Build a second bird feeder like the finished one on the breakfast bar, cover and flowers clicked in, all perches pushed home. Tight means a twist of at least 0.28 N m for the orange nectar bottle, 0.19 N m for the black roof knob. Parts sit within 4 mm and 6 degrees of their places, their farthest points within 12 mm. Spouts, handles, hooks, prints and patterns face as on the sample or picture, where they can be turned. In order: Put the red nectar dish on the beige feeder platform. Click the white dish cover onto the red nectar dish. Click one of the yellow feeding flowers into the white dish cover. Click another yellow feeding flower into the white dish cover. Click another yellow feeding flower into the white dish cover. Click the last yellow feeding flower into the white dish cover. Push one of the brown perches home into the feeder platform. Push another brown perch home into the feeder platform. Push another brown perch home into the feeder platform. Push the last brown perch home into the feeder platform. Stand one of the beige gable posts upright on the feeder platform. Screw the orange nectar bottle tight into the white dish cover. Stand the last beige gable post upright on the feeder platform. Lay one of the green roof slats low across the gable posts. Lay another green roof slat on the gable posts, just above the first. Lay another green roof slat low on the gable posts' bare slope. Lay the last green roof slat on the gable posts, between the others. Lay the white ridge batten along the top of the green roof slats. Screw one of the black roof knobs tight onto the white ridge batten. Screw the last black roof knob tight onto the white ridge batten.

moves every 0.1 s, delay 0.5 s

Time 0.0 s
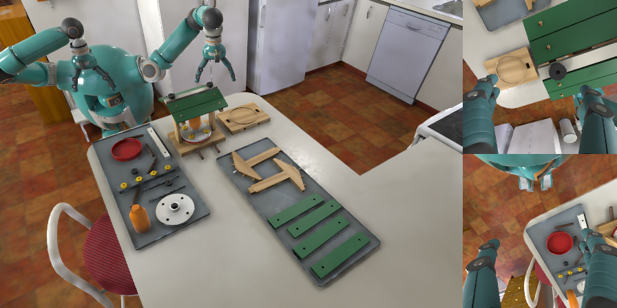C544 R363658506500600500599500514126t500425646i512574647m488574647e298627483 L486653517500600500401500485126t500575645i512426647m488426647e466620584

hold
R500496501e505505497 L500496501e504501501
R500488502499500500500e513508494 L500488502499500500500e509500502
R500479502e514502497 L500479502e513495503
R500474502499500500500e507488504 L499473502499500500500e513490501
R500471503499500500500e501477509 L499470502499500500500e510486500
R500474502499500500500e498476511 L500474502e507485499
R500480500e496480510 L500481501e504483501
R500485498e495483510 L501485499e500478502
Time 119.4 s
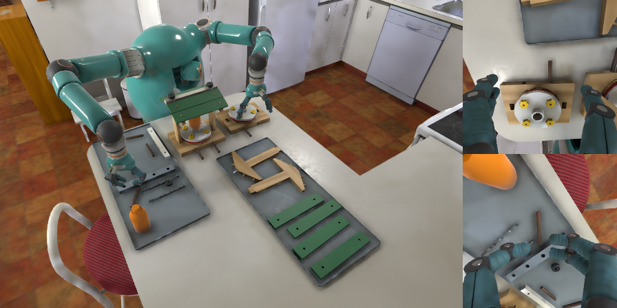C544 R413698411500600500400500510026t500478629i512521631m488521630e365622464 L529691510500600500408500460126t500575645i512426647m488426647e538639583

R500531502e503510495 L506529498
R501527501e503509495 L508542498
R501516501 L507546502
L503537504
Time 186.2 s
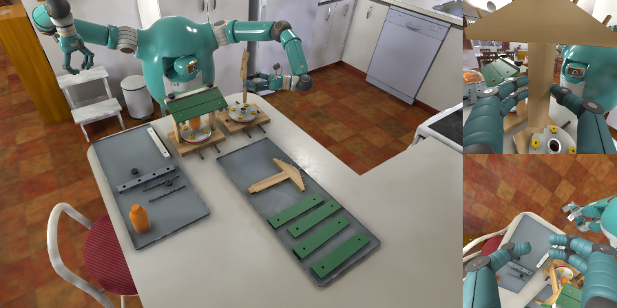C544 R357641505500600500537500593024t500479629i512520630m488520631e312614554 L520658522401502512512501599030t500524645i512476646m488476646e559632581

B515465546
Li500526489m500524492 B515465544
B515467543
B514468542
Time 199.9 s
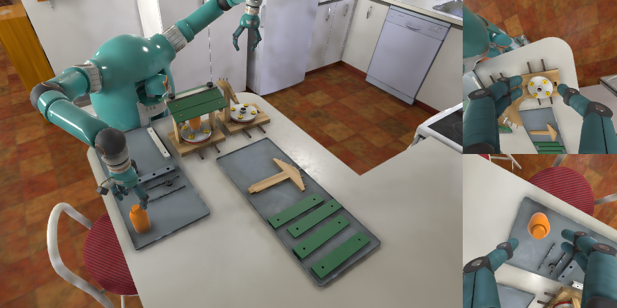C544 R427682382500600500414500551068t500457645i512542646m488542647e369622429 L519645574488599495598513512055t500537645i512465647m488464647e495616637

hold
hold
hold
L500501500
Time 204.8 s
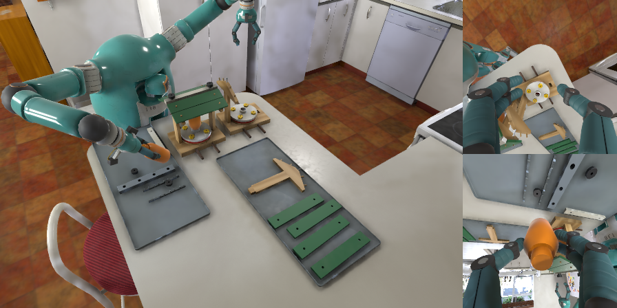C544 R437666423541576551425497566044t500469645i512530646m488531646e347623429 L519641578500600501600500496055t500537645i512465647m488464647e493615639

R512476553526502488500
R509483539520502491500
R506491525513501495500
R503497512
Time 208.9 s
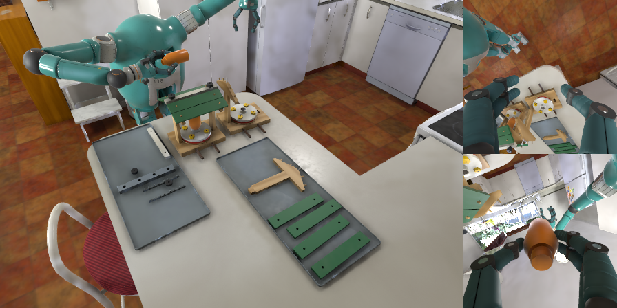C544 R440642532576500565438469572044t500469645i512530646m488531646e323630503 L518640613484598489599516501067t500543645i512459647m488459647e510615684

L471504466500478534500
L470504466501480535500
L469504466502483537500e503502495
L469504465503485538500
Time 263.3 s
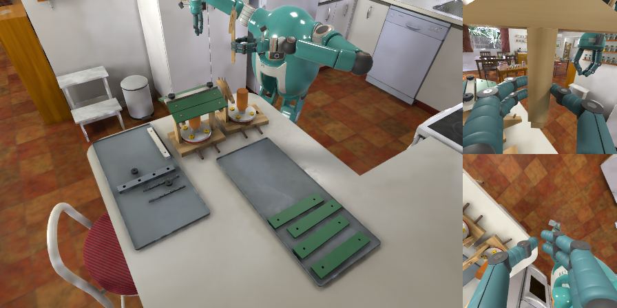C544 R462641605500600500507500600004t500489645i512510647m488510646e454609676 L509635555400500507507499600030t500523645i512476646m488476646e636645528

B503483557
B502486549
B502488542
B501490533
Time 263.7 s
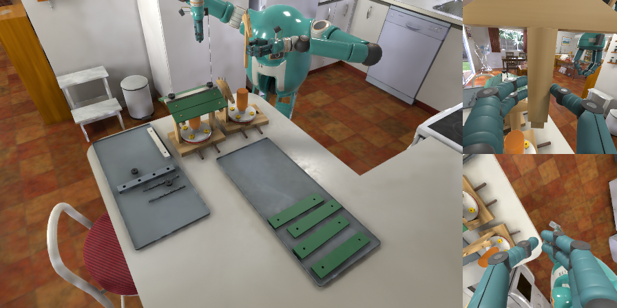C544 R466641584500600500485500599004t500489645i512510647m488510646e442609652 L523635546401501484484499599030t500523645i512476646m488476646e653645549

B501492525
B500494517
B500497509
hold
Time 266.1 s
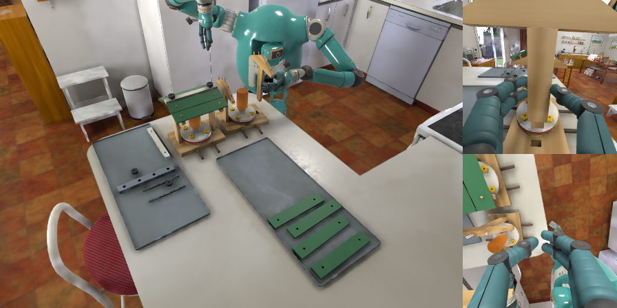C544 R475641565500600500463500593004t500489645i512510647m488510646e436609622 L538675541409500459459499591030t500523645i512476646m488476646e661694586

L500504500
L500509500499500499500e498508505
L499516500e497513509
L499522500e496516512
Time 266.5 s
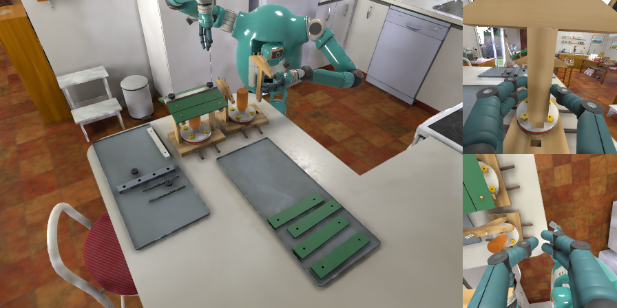C544 R476641565500600500463500593004t500489645i512510647m488510646e436609622 L538676541409501459459499591030t500523645i512476646m488476646e660695587

L499524500499501500500e496516512
L499524500e497515511
L499518500e497511508
L499510500500500499500e498506505
hold
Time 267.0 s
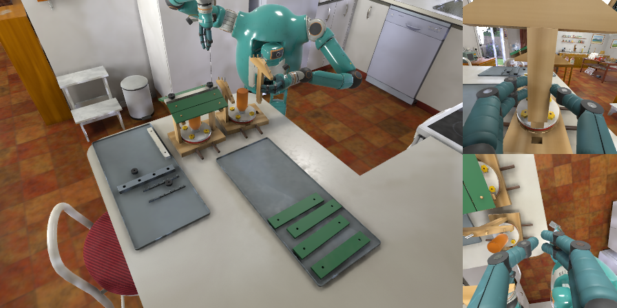C544 R475641565500600500463500593004t500489645i512510647m488510646e436609622 L538680541409501459459500591030t500523645i512476646m488476646e660698589

L500501500
hold
hold
L501500500
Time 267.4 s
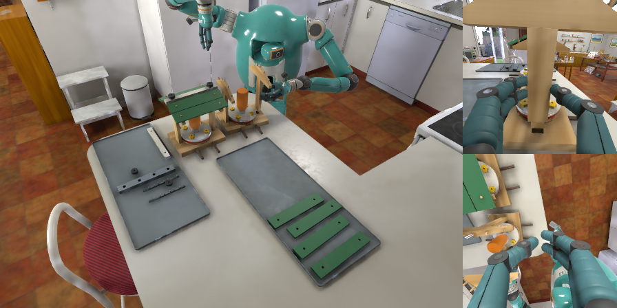C544 R476641565500600500463500593004t500489645i512510647m488510646e436609622 L537689541408501460460501592030t500523645i512476646m488476646e659704593

L501501500
L501503501e498507506
L501505501500499501500e497509508
L501506500e499506506
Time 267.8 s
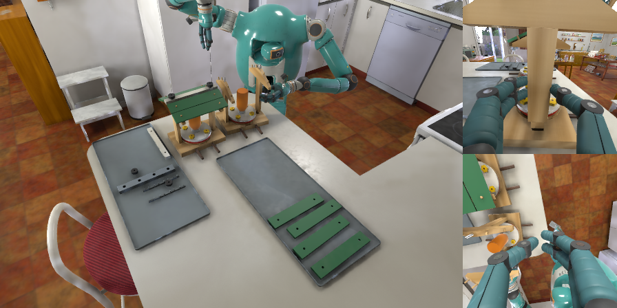C544 R475641565500600500463500593004t500489645i512510647m488510646e436609622 L537690541408502460460501592030t500523645i512476646m488476646e658704594

L500505500e500502503
L500504500e500501501
L500505500e500501501
Le500501501
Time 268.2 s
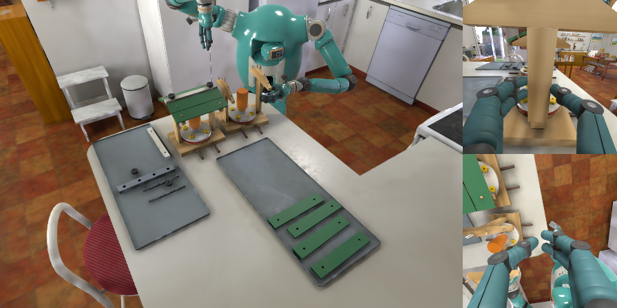C544 R476641565500600500463500593004t500489645i512510647m488510646e436609622 L538691542408502460460501592030t500523645i512476646m488476646e658705595

L500504499500500499500
Lt500471487i500527489
hold
hold
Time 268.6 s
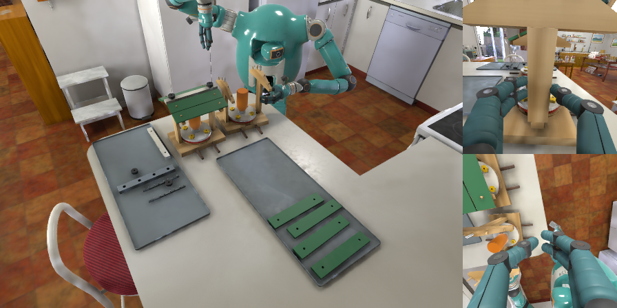C544 R476641565500600500463500593004t500489645i512510647m488510646e436609622 L538693542409500459459501591030t500523645i512476646m488476646e658707596

L501501500
L501497500
L500494500
L500492500
L500494500
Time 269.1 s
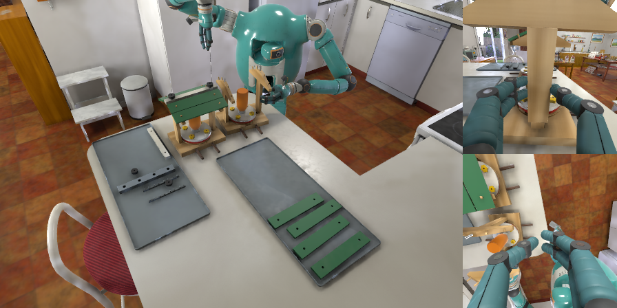C544 R476641565500600500463500593004t500489645i512510647m488510646e436609622 L538693542409500459459502591030t500523645i512476646m488476646e658706596

hold
hold
hold
L499501500
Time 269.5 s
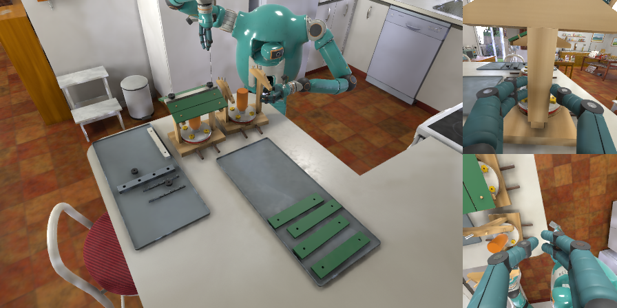C544 R476641565500600500463500593004t500489645i512510647m488510646e436609622 L538691542409501459459502591030t500523645i512476646m488476646e658706596

L499502500
L498504501501501500500
L498506501
L499506500
L500506500
L500505500
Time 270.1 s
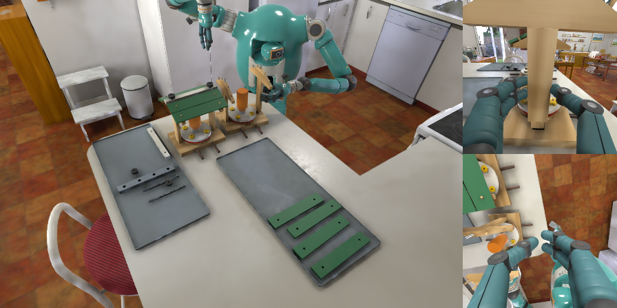C544 R476641565500600500463500593004t500489645i512510647m488510646e436609622 L538690541409501459459502591030t500523645i512476646m488476646e658706595

L500505500
hold
hold
L500505500
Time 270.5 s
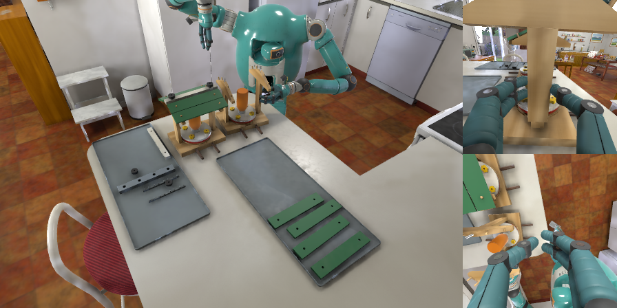C544 R475641565500600500463500593004t500489645i512510647m488510646e436609622 L537692542408501460460501592030t500523645i512476646m488476646e658706595

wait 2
L500502500
L500498500
L500495500
L500493500
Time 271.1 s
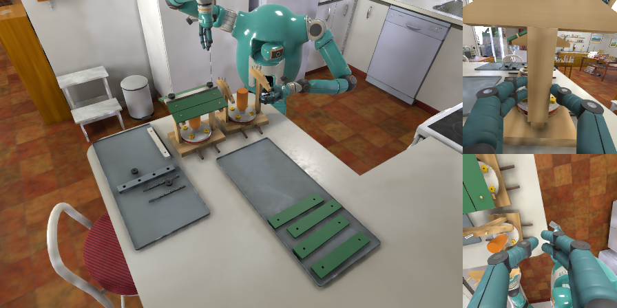C544 R476641565500600500463500593004t500489645i512510647m488510646e436609622 L537693542408500460460501592030t500523645i512476646m488476646e658706595

L500494500
hold
hold
hold
L501501500
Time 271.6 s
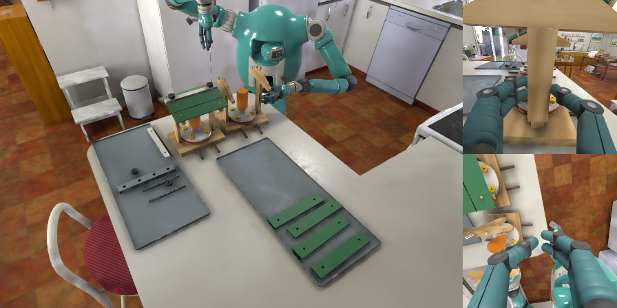C544 R475641565500600500463500593004t500489645i512510647m488510646e436609622 L537692542408502460460501592030t500523645i512476646m488476646e658706595

L501502500
L501504500
L500505500
L500506500500499501500
L500505500
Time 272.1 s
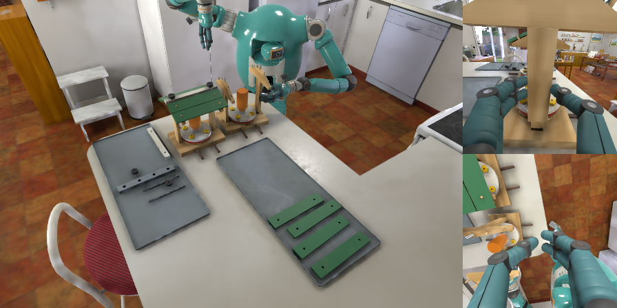C544 R475641565500600500463500593004t500489645i512510647m488510646e436609622 L537691542408501460460501592030t500523645i512476646m488476646e658706595

L500505500500500500500
L500505500
hold
hold
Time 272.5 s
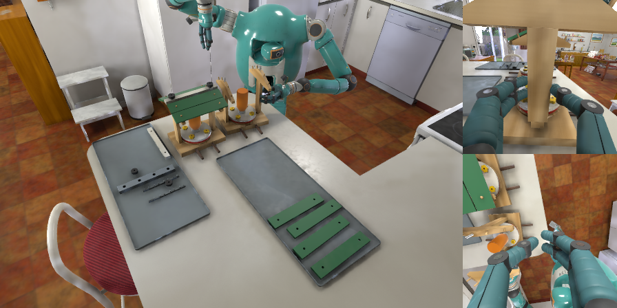C544 R476641565500600500463500593004t500489645i512510647m488510646e436609622 L538692542408501460460501592030t500523645i512476646m488476646e658706595

hold
L500503500
L500502500
L499499500
L499497500
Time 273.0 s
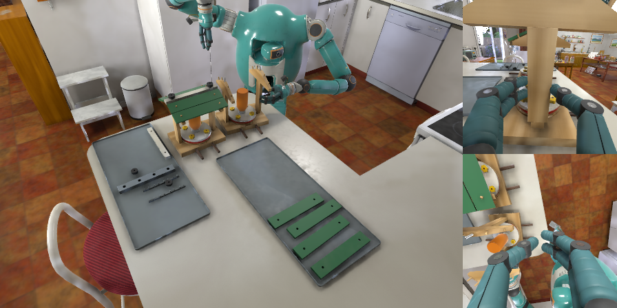C544 R476641565500600500463500593004t500489645i512510647m488510646e436609622 L538693542408500460460501592030t500523645i512476646m488476646e658707596

L498498500
L498500500
L499504500
L500505500
L500504500
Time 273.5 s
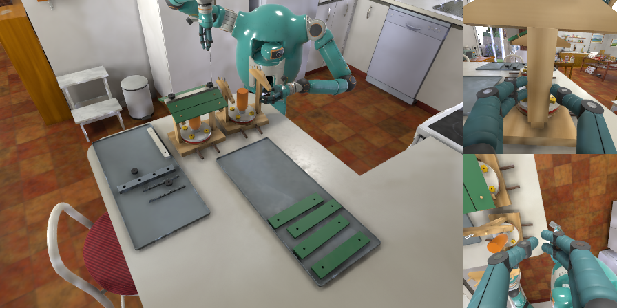C544 R476641565500600500463500593004t500489645i512510647m488510646e436609622 L537693542409501460460501591030t500523645i512476646m488476646e658707596

L500504500
hold
hold
L500505499
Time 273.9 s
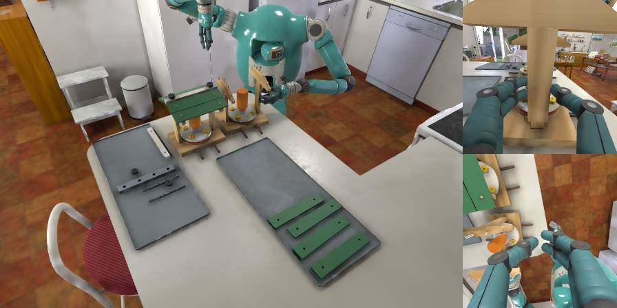C544 R476641565500600500463500593004t500489645i512510647m488510646e436609622 L537693542409501460460501591030t500523645i512476646m488476646e657707596

L500507499
L500510500
L501513500
L501516500e499506506
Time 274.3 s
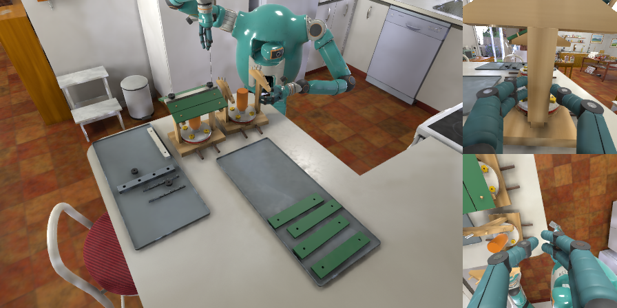C544 R476641565500600500463500593004t500489645i512510647m488510646e436609622 L537693542408500460460501592030t500523645i512476646m488476646e657707596

L500518499e498507507
L500517499t500471488m500527489e499505505
L500513499
hold
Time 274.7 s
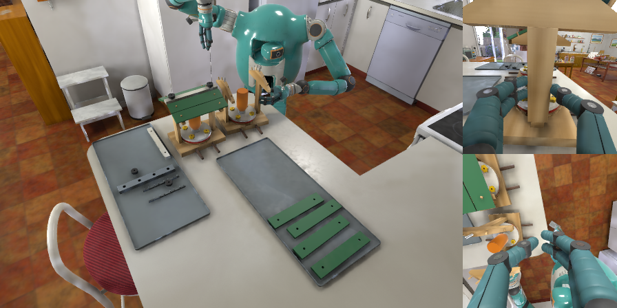C544 R476641565500600500463500593004t500489645i512510647m488510646e436609622 L537694542408500460460501592030t500523645i512476646m488476646e657707596

hold
L500507500t500477492i500520493m500520493
L500505500501500499500t500492498i500507498m500507498
L500502500500500500500t500501500i500499500m500499500
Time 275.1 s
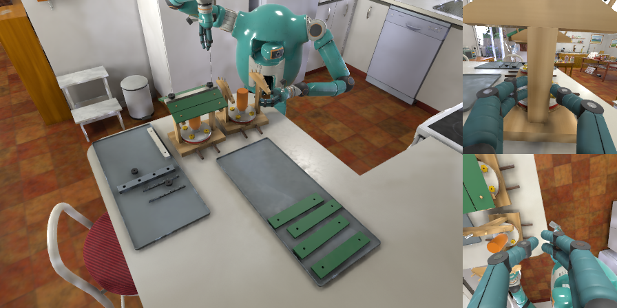C544 R476641565500600500463500593004t500489645i512510647m488510646e436609622 L537697542408499460460502592030t500523645i512476646m488476646e656709598

L500500500t500502500i500498500m500498500
L500499500500499500500t500503500i500497500m500497500
L501499500t500504500i500496500m500496500
L505499502t500513500i500489500m500489500
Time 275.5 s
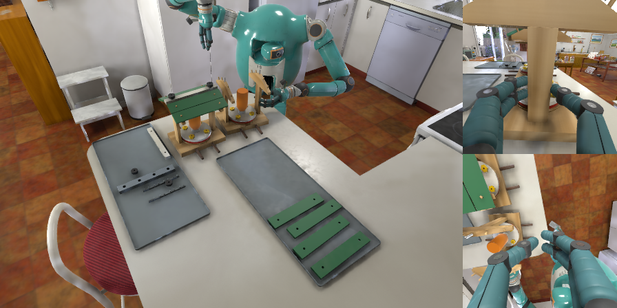C544 R476641565500600500463500593004t500489645i512510647m488510646e436609622 L537697542408499460460502592031t500524645i512476646m488476646e657709598

L510498504t500520500i500481500m500481500
L514494506t500525500i500475500m500475500
L517487507t500520500i500480500m500480500
L512475505
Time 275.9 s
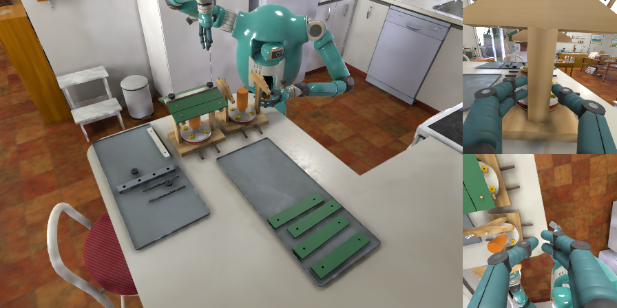C544 R475641565500600500463500593004t500489645i512510647m488510646e436609622 L537697542409499459459502591037t500527645i512473646m488473646e656710599

L506465502499501499500
L501458500
L499456500499501499500
L498456500499501499500e496484478
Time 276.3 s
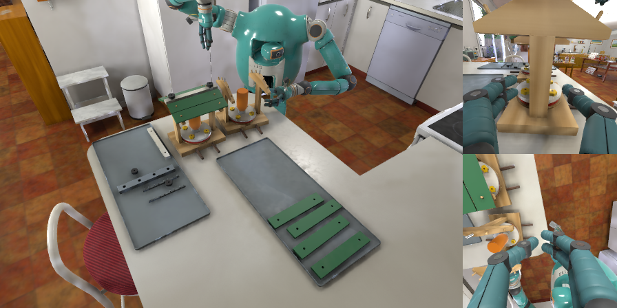C544 R476641565500600500463500593004t500489645i512510647m488510646e436609622 L542695544409499459459502591080t500549646i512452647m488452647e660708601

L497459499499500499500e496482477
L494468498499500499500e491487480
L490478496e487493483
L486490494
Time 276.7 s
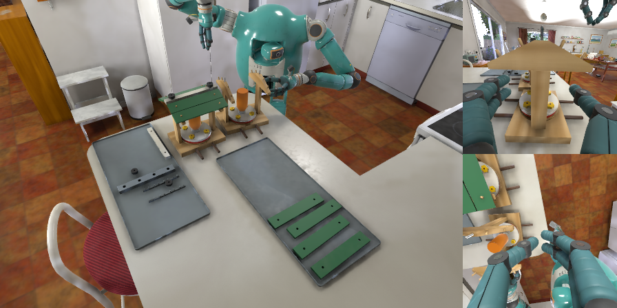C544 R476641565500600500463500593004t500489645i512510647m488510646e436609622 L544679545408499460460503592095t500557646i512445647m488445647e663703598

L484498493
L487501495
L491501497
L496501498
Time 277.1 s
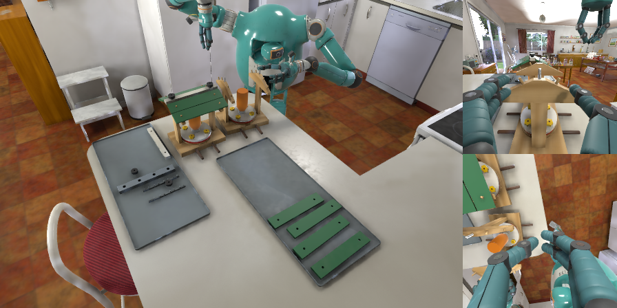C544 R476641565500600500463500593004t500489645i512510647m488510646e436609622 L542663544408500461461505592095t500557646i512445647m488445647e661697588

hold
hold
hold
hold
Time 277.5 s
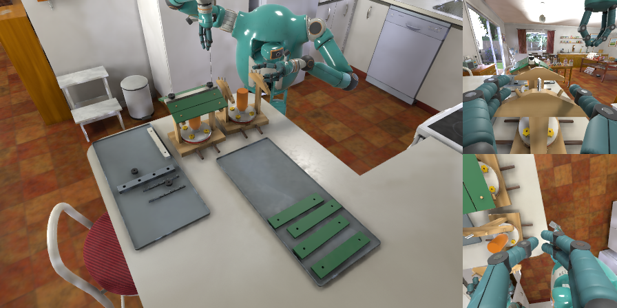C544 R475641565500600500463500593004t500489645i512510647m488510646e436609622 L536662542408500461461505592095t500557646i512445647m488445647e654697584

L500501500
L500503500
L500506500
L501508500
L501509500
L501510499
L501511499
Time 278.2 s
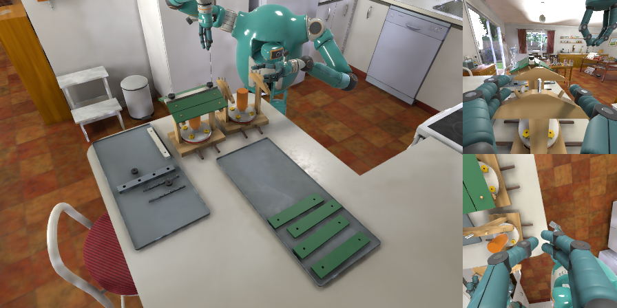C544 R476641565500600500463500593004t500489645i512510647m488510646e436609622 L536662541408500461461505592095t500557646i512445647m488445647e653698583

L500513499
L500514499
L500514499m500504501
Lm500506501
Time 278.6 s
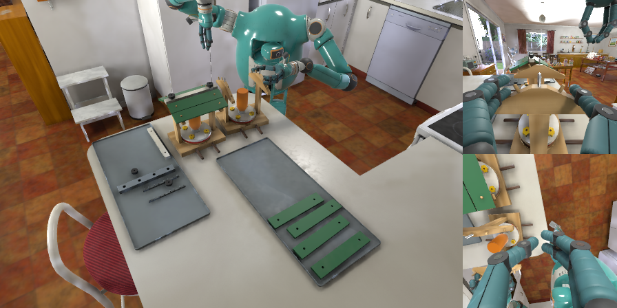C544 R476641565500600500463500593004t500489645i512510647m488510646e436609622 L536665542408499461461506592096t500557646i512445647m488444647e653699585

Lm500507501
Lm500508501
hold
Li500501500m500505501
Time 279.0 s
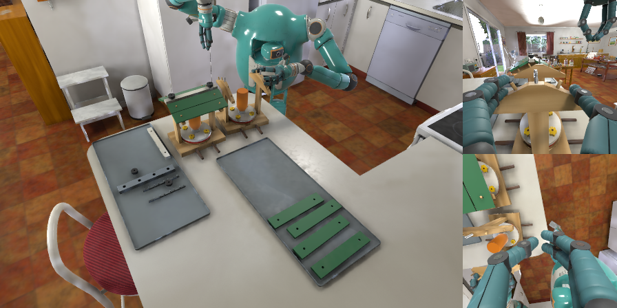C544 R476641565500600500463500593004t500489645i512510647m488510646e436609622 L536666542408498461461509592097t500557646i512445647m488440646e654699586

L499513498t500496500i500504500m500506501
L498513498t500492501i500506501m500508502
L497513497t500492501i500506501
L497513497i500504500
Lt500495500i500503500m500508501
Lm500509501
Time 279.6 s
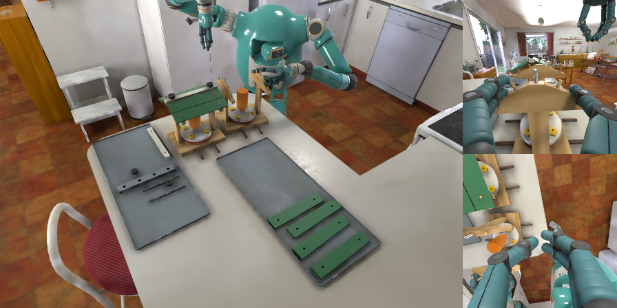C544 R476641565500600500463500593004t500489645i512510647m488510646e436609622 L536666542408497461461509592097t500557646i512445647m488440646e654700586

Lt500496500i500502500m500508501
Lt500497500i500501500m500507501
L499512497t500498500
L499509497t500500501i500499500m500505501
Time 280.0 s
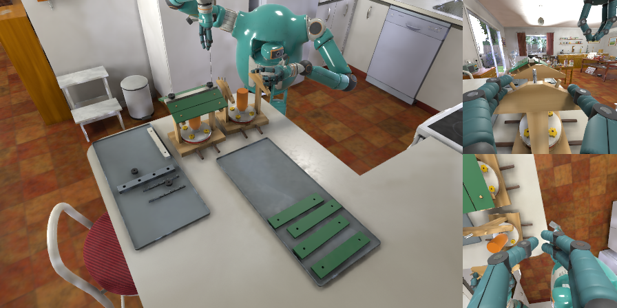C544 R476641565500600500463500593004t500489645i512510647m488510646e436609622 L535666541408497461461509592094t500554646i512448647m488439646e653700585

L500503498t500503500i500496500m500503501
L501494499t500505500i500494500m500502501
L502485500t500505499m500501500
L508477503i500496500m500501500
L514476506
L514484506
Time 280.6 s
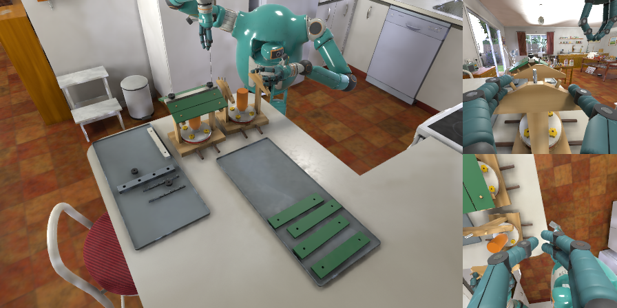C544 R476641565500600500463500593004t500489645i512510647m488510646e436609622 L535666541408498461461508592095t500555646i512447647m488439646e653700585

L511490504
L506496502
hold
hold
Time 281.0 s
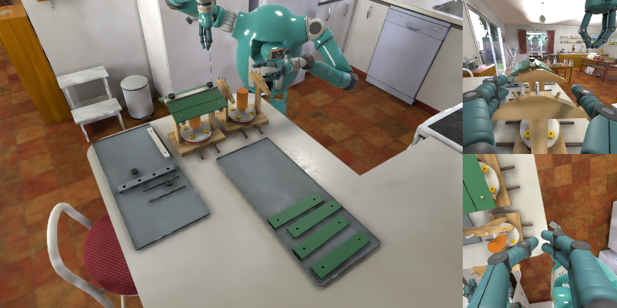C544 R475641565500600500463500593004t500489645i512510647m488510646e436609622 L538659542408500460461506592102t500560645i512441647m488441647e653696583

hold
hold
hold
L500502499
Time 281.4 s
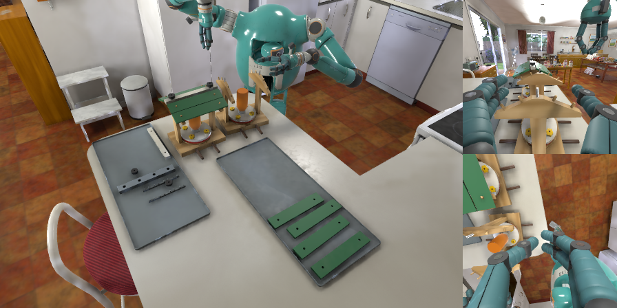C544 R476641565500600500463500593004t500489645i512510647m488510646e436609622 L541655544408500460461505592103t500561645i512441647m488441647e658692583

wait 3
L500495500t500489501i500507500m500508500
L500490500503500499500t500486501i500511500m500512500
L500486499510499496500t500488500i500511500m500511500
L499486498518498493500i500511500m500512500
L497489498526496490500t500497500i500511500m500512500e488462473
L496495498533494487500t500497500i500511500m500512500e483456471
